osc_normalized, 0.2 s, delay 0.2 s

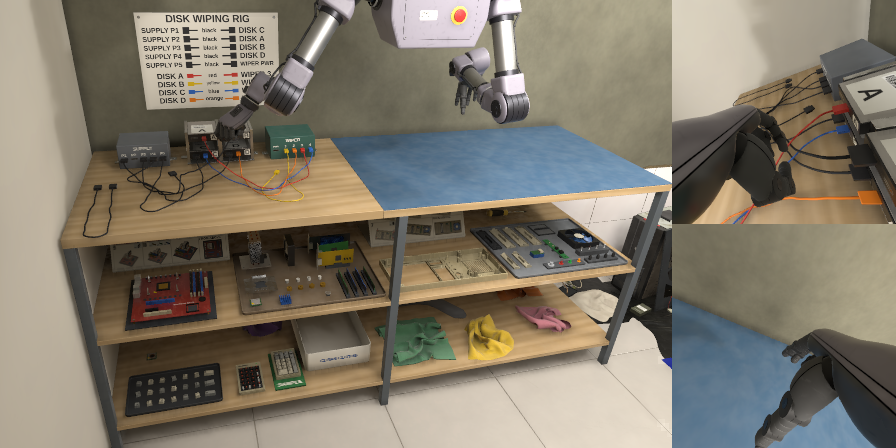R 321 -320 187, 0 0 -100, 94 -34 0, 96, tips 15 -12 123, 26 105 124, 5 106 125, -16 106 122, -40 102 103. L 273 553 116, 17 5 -98, 37 -93 1, 5, tips 15 -32 108, 22 -61 110, 5 -44 75, -11 -40 66, -27 -38 60. Base. Camera -1477 660 736, 85 -24 -47, -25 -97 3

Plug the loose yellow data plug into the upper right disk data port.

[0.000, 0.000, 0.000, 0.000, 0.000, 0.000, -1.00, 0.000, 0.000, 0.000, 0.000, 0.000, 0.000, 0.000, 0.000, 0.000, 0.000, 0.000, 0.000, 0.000, 0.000, 0.000, -0.099, -0.208, -0.133, 0.002, 0.004, -0.212, 0.89, 0.000, 0.000, 0.000, 0.000, 0.000, 0.000, 0.000, 0.000, 0.000, 0.000, 0.000, 0.000, 0.000, 0.000, 0.000, 0.000, 0.000, 0.000]
